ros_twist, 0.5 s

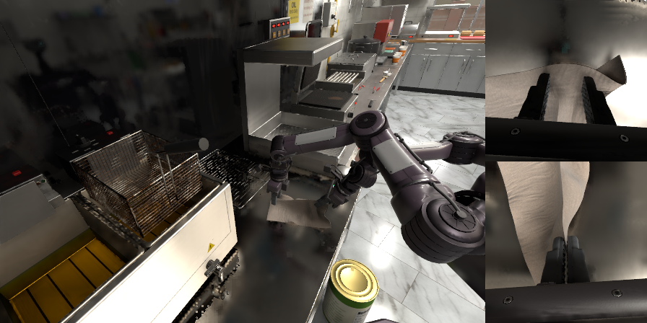R 446 264 69, 36 44 -82, 77 -64 0, 3. L 566 397 15, 5 5 -100, 76 -65 1, 34. Camera -156 626 720, 83 -11 -55, -18 -98 -7

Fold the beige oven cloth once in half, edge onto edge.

right_twist: {linear: {x: 0.014, y: 0.014, z: 0.042}, angular: {x: 0.00, y: 0.00, z: 0.00}}
right_gripper: {position: 0.005}
left_twist: {linear: {x: -0.003, y: -0.005, z: 0.018}, angular: {x: -0.10, y: 0.08, z: 0.00}}
left_gripper: {position: 0.034}
